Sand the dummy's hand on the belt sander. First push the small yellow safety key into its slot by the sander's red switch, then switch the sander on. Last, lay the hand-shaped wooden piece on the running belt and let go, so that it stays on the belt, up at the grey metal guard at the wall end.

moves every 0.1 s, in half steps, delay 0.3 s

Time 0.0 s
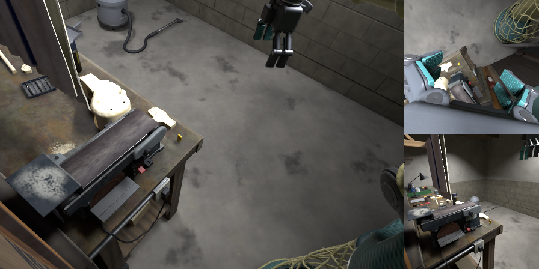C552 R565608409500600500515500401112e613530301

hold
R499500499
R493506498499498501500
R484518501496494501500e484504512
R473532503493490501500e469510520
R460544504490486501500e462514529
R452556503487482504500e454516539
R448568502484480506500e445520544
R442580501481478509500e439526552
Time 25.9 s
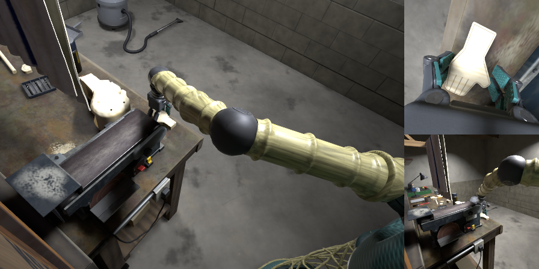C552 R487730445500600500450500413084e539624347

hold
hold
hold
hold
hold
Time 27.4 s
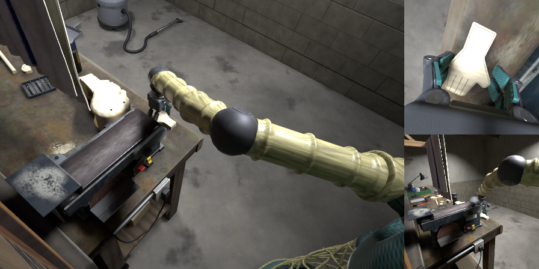C552 R487730445500600500450500413084e539624347

hold
hold
hold
hold
hold
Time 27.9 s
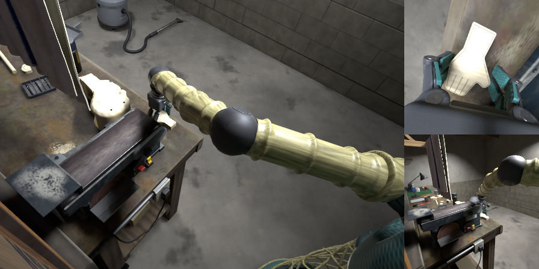C552 R487730445500600500450500413084e539624347

hold
R500488500500502500500
R501474499500504500500
R500452497500508500500
R500430494500514500500e504468483
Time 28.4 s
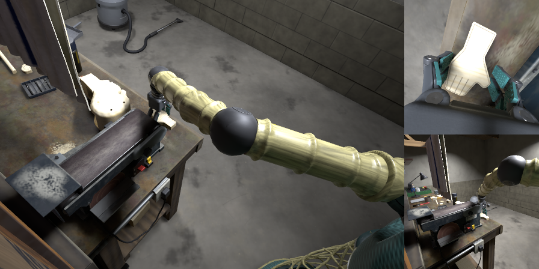C552 R487730445500600500450500414084e539623347

R501408489500522500500e506458473
R499396484500528500500e508450471
R499390482500532497500e510450472
R497386481499532499500e511452471
R497388479500532500500e511452471
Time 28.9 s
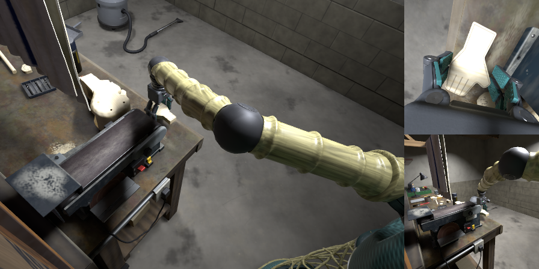C552 R487713443499600500438500421084e540613342

R496390474500534500500e511456468
R492398467499536499500e511462468
R485406457499538499500e512468462
R480418448500538497500e509476457
R475432436499538499500e508484452
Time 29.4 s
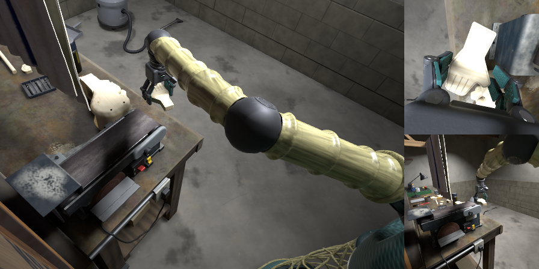C552 R486684438499600500417500444084e544601333

R469446428500538500500e505490449
R464458419500538500500e506496444
R459472410500538500500e503506441
R455486403499536499500e502514439
R452498400499534499500e500518443
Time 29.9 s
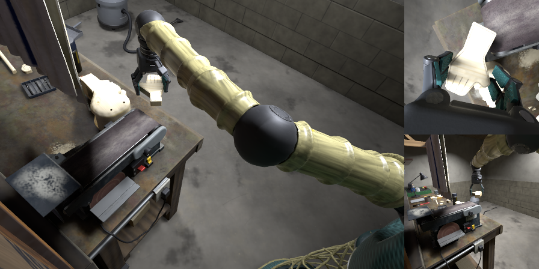C552 R480666424500600500403500474084e545597323

R452506400500534500500e501520442
R453510397500534500500e503524443
R453508397499534501500e504524445
R452508400499532501500e504522453
R452510403500532500500e503522459
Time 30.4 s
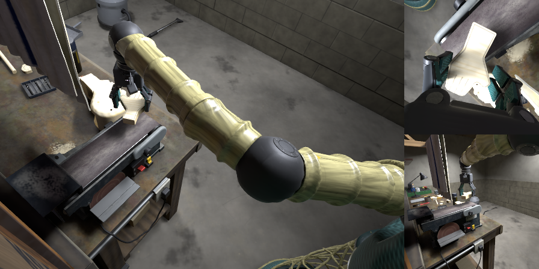C552 R467663396501600501401500511084e546602303

R452514406500530500500e503524462
R456516413499528501500e501524469
R462522426499522501500
R469524445499514501500
R476520462499510501500
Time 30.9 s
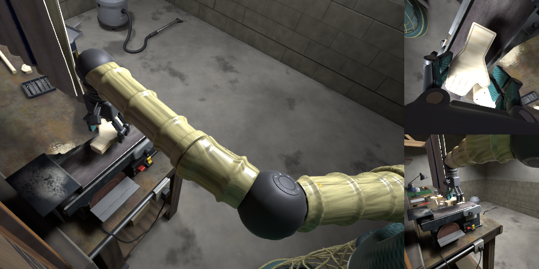C552 R454666369500600501408500540084e547608292

R484514474
R492510485500502500500
R496504493
R497500497
hold
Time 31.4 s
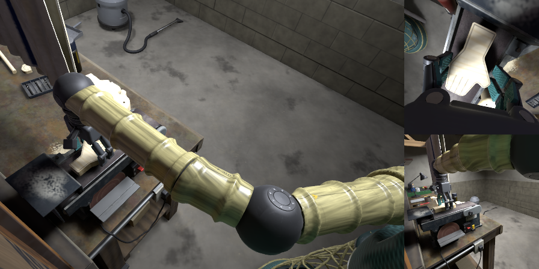C552 R447672358500600500413500550084e547612290

hold
hold
hold
hold
hold
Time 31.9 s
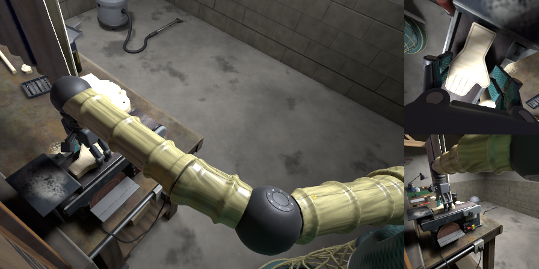C552 R446672357500600500413500550084e546612290

hold
hold
hold
hold
hold
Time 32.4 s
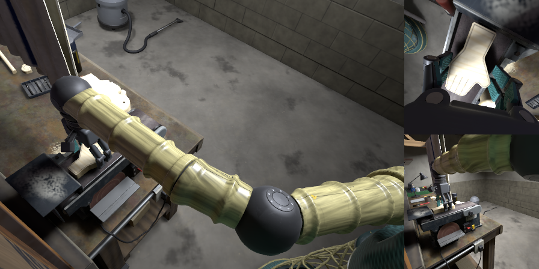C552 R446672357500600500413500550084e546612290

hold
hold
hold
hold
R501500499
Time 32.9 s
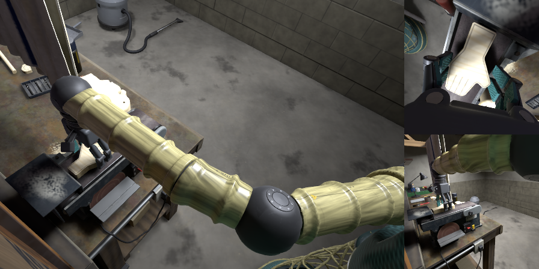C552 R446672357500600500413500550084e546612290

R501504499
R500508500
R500510500
R500510500
R501510499
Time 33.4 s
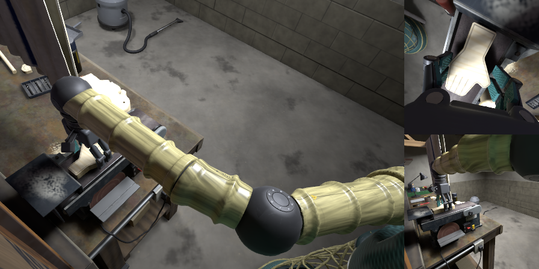C552 R446673357500600500413500550084e546612290

R501510499e499512496
R501498499e499502501
Re500494506
hold
hold
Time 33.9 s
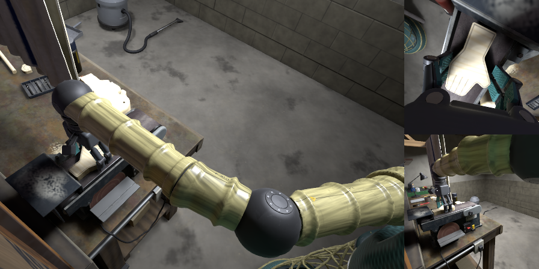C552 R446675357500600501413499549084e546614290

hold
R501498499
hold
R500498500500500500524
hold
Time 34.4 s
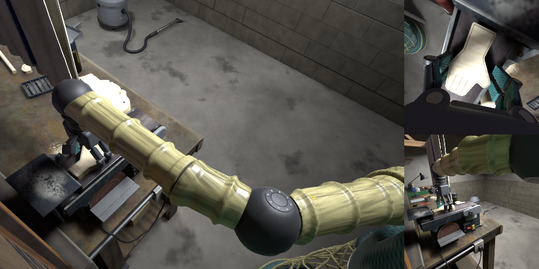C552 R446675357500600500413500550084e546613290

hold
R501500499
hold
Re505472509
Re509450519
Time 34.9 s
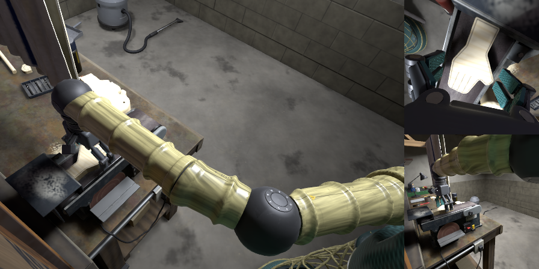C552 R446675357500600500413500550108e546613290

Re509444524
Re510448526
Re511448530
R500498497e511450533
Re511452536
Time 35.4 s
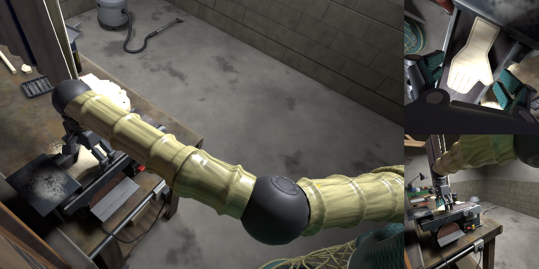C552 R446675357500600500413500550108e548602295

Re510454537
R500496500e511456542
Re512460540
Re511464544
R501498499e510464547
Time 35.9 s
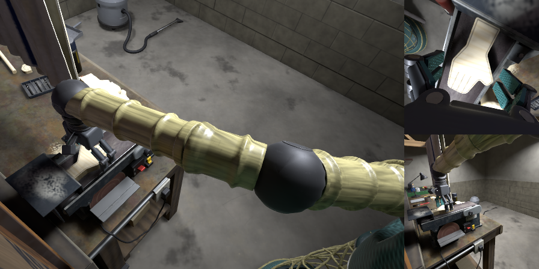C552 R446675357501600500413500550108e551590305

R501492499499502501500e512466543
R503484500e510474529
R507466502500500500500e513474515
R514448504
R528432501
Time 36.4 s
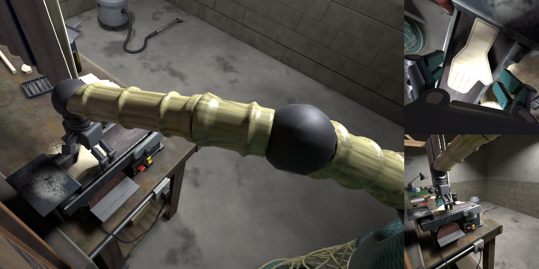C552 R446674357500600500414500550108e554581315

R552428498
R568430495
R577434492
R574442492
R567450493
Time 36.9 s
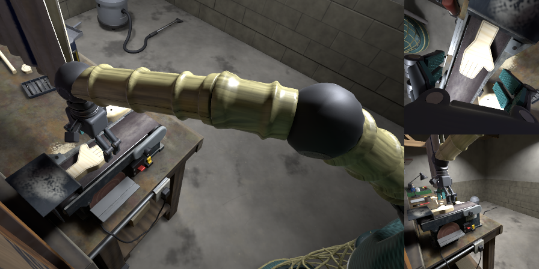C552 R455659358500600500414500550108e563567313

R554460494
R537472496
R521484497
hold
hold
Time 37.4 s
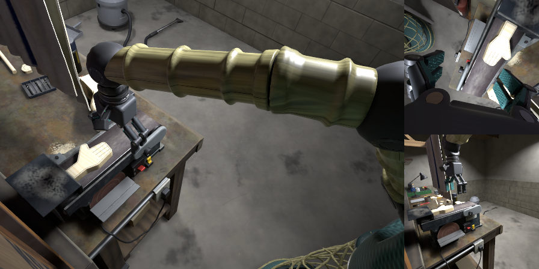C552 R471647356499600500414499550108e575554308

hold
hold
hold
hold
hold
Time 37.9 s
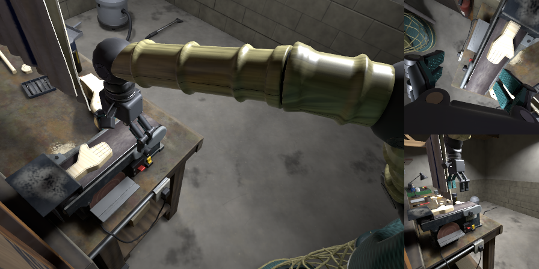C552 R473645356500600500413500550108e577552307

hold
hold
hold
hold
hold
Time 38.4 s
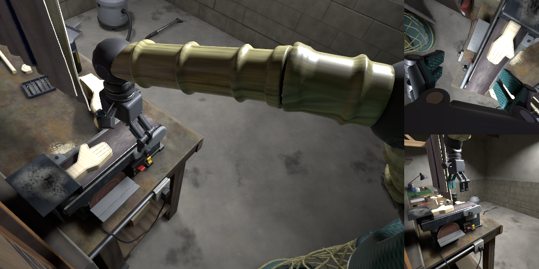C552 R473645356500600500414500550108e577553307

hold
hold
hold
hold
hold
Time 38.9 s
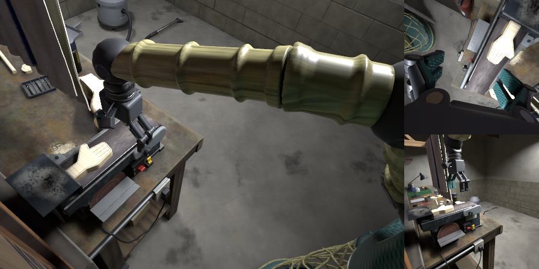C552 R473645356500600500414500550108e577553307

hold
hold
hold
hold
hold
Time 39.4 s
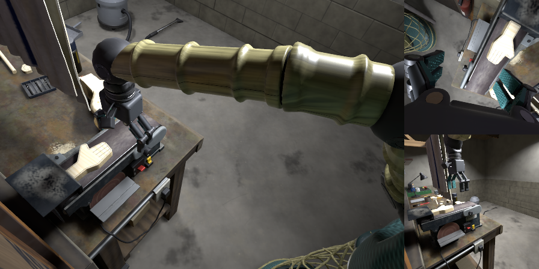C552 R473645356500600500414500550108e577553307

hold
hold
hold
hold
hold
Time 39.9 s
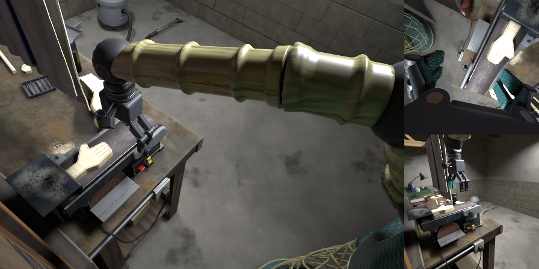C552 R473645356500600500414500550108e577553307

hold
hold
hold
hold
hold
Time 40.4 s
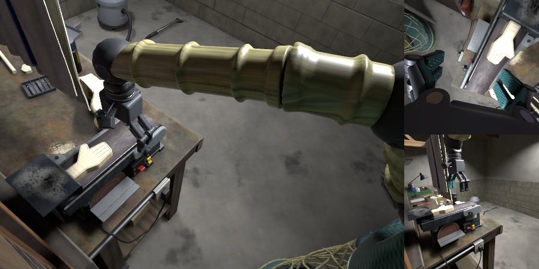C552 R473645356500600500414500550108e577553307

hold
hold
hold
hold
hold
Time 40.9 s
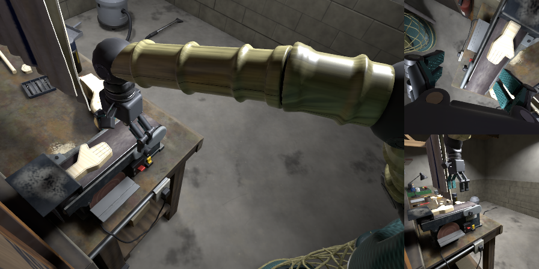C552 R473645356500600500414500550108e577553307

hold
hold
hold
hold
hold
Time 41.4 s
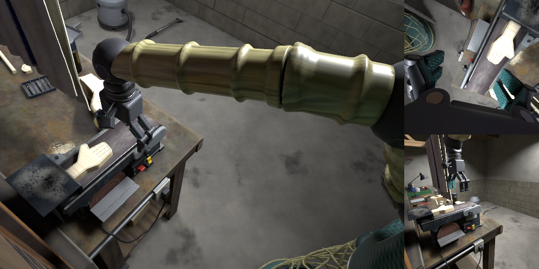C552 R473645356500600500414500550108e577553307

hold
hold
hold
hold
hold
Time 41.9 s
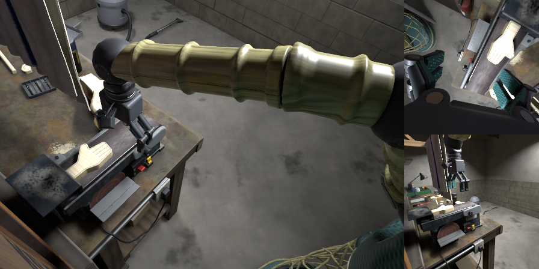C552 R473645356500600500414500550108e577553307

hold
hold
hold
hold
hold
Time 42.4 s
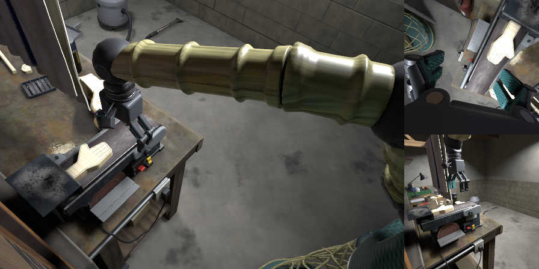C552 R473645356500600500414500550108e577553307

hold
hold
hold
hold
hold
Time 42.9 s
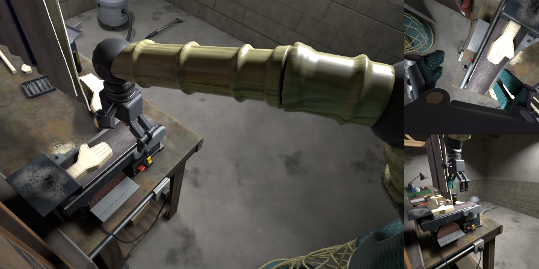C552 R473645356500600500414500550108e577553307

done
